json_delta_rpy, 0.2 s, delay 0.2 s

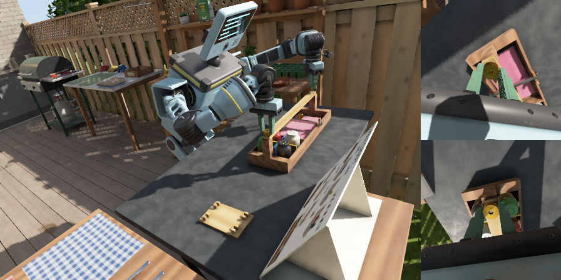R 543 -233 965, 0 0 -100, -100 0 0, 28. L 541 239 977, -1 0 -100, 71 -70 -1, 28. Base. Camera 990 -1011 1425, -61 64 -47, 77 62 -17

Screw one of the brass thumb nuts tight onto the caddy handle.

{"right": {"grip": 0.39}, "left": {"grip": 0.20}}
